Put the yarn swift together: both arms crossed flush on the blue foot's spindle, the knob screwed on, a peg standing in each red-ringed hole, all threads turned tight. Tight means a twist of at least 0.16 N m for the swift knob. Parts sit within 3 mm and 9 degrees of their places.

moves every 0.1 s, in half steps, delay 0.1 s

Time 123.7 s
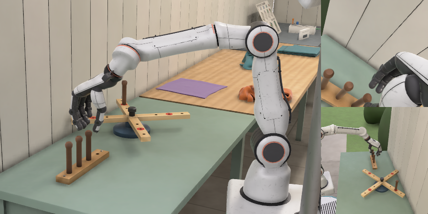C518 R445659670500600500409500541035t521538677i530594678m505594678r482595672l461598655e580577659

R502538502
R502520502
hold
R502496502
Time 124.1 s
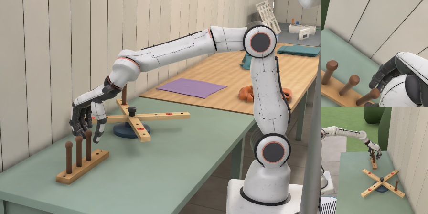C518 R445668670500600500409500541035t521538677i530594678m505594678r482595672l461598655e578578659

hold
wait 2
R502500502
R501500504
hold
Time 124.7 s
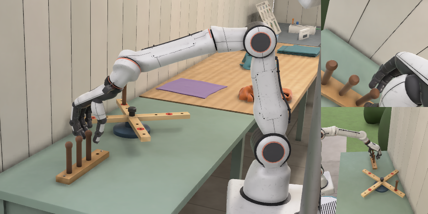C518 R445668671500600500409500541035t521538677i530594678m505594678r482595672l461598655e578578659

hold
hold
Rt500507500i500495500m500496500r500496500l500495500
hold
Ri500495500m500496500r500496500l500495500
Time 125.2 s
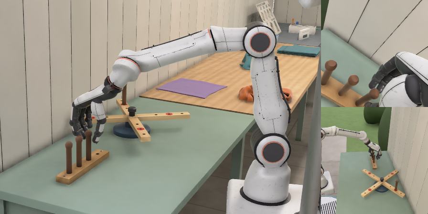C518 R445668671500600500409500541029t521542677i530592678m505592678r482593672l461595655e578578659

Rt500505500i500494500m500496500r500496500l500495500
Rt500504500i500495500m500496500r500496500l500495500
Rt500504500i500494500m500496500r500496500l500495500
Rt500505500i500494500m500496500r500496500l500495500
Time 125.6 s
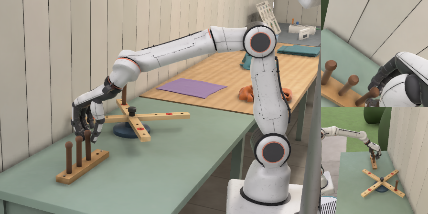C518 R445668671500600500409500541017t521548677i530585678m505587678r482587672l461589655e578578659

Rt500505500i500494500m500496501r500496500l500495500
Rt500500499i500500499m500496500r500496500l500495500
Rt500499499m500495500r500496500l500495500
Rm500494500r500496500l500495500
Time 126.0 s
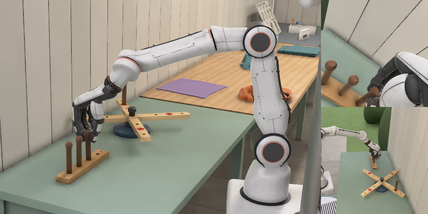C518 R445668671500600500409500541013t521549677i530583679m505583678r482583672l461583655e578578659

Rm500495500r500496500l500495500
Rm500495500r500496500
Rt500503500m500500499r500497500l500501500
Rt501509498i499496499m500499499l500502500
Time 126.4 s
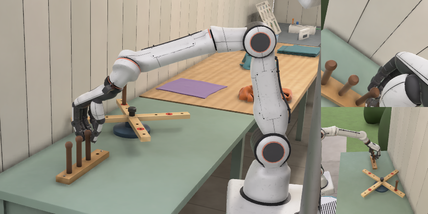C518 R445668671500600500409500541011t521548677i530584678m505576678r482578672l461577655e578578659

Rt502514496i499493498m500499498
R502488500t502513496i499492498m500498499
R502470500t501512496i500490497m500497499r500499500l500499500
R507450505
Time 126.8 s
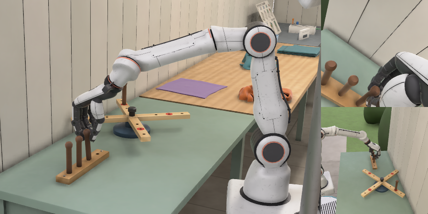C518 R445666671500600500409500541006t521552676i530585678m505575676r482576672l461579655e578578659

R512438512i499489497
R525440531t503510497r500499500l500499500
R545448558
R562460580
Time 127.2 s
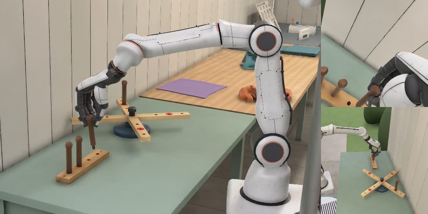C518 R448654676499600500409499541004t520553675i530585679m506573676r482575672l461578655e583577659

R569462591500500502500
R572466595
R574470597
R572474597i500488496m500499500r500499500l500499500
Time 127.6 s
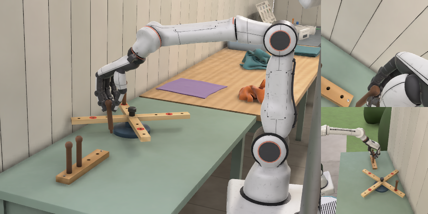C518 R463647695498600500409498541005t520553675i530585679m506573676r482575672l461578655e595576659

R572476599502500500500
R572482599
R574484599
R574486599
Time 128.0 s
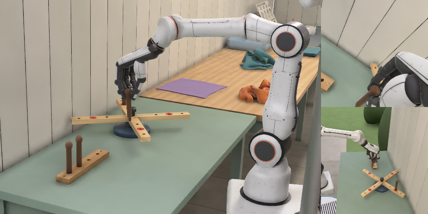C518 R479642716497600500409497541004t520553675i531584679m506572676r482574672l461577655e602576655

R572488599502500500500
R572492599
R572496599502502500500
R574500599
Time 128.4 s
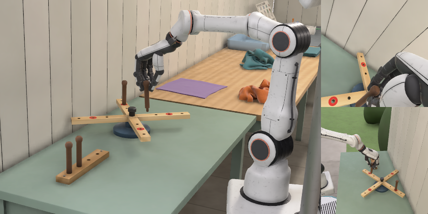C518 R492640735496600500409496540004t520553675i531584679m506572676r482574672l461577655e601576653

R574506599502500500500
R567510591
R560514580
R545518562
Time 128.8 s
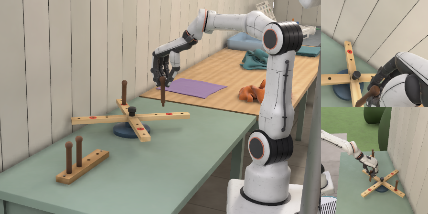C518 R510641758495600500409495540004t520553675i531584679m506572676r482574672l461577655e596576658

R530524542t504510498i498487496
R515520522
R507510507
hold
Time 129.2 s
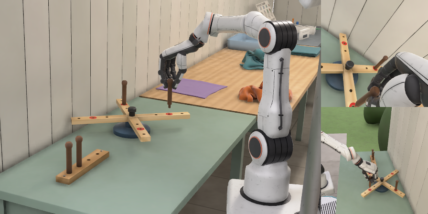C518 R515646766495600500409496540005t521552676i530584678m506572676r482574672l461577655e594576663

Rt504512496i499489496
hold
hold
hold
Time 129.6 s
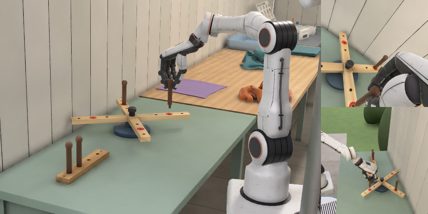C518 R516646766496600501409496541005t521552676i529584678m506572676r482574672l461577655e594576663

R497500496
hold
hold
hold
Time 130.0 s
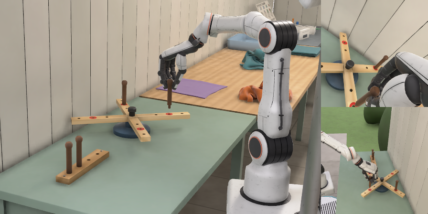C518 R515646766496600501409496541005t521552676i529584678m506572676r482574672l461577655e594576663

R500510500
R500522500t502511497i500488496
R500528500
R502524498
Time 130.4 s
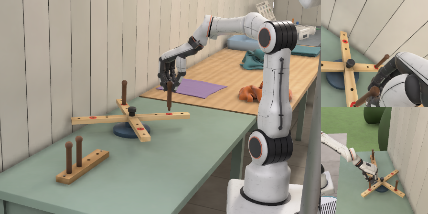C518 R515649766496600501409496541005t521552676i530584678m506572676r482574672l461577655e594576663

R502520498
R500518500
R500520500
R500518498
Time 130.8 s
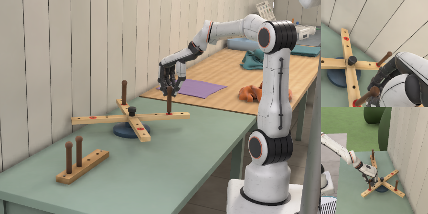C518 R515654766496600501409496541005t521552676i530584678m506572676r482574672l461577655e593576664

R500510498
hold
hold
Rt502509498i499491497
R502498500500502502500t501503499i500497499
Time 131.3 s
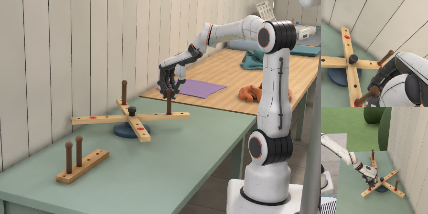C518 R515656766496600501409496541005t521552676i530584678m506572676r482574672l461577655e593576664

Rt500499500i500501500m500501500r500501500l500501500
R500498498500500500500t500499500i500501500m500502500r500502500l500502500
Rt500498500i500502500m500503500r500503500l500503500
R500496500t500498500i500502500m500503500r500503500l500503500
